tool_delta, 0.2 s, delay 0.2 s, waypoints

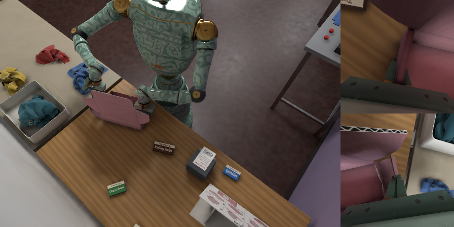R -448 1205 812, -26 95 -18, -93 -20 29, 2. L -157 1314 725, -5 97 -25, -95 3 30, 10. Base. Camera 1334, 0 86 50, 100 0 0

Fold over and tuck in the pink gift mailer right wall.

R507454477492501497498 L499499508505502501496 B500500500
